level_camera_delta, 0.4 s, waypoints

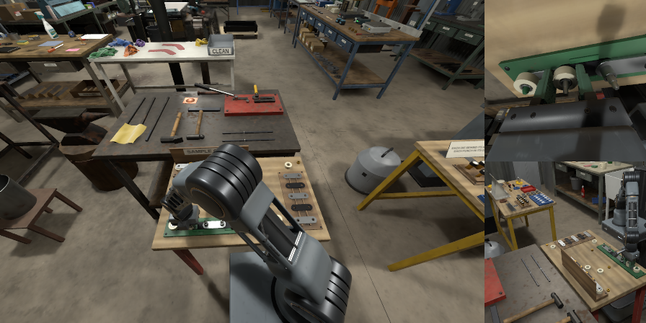R -208 689 280, 0 100 0, 100 0 5, 36. Base. Camera 724, 0 75 66, 100 0 0

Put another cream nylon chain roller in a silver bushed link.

R500501500500500500511 B500500500
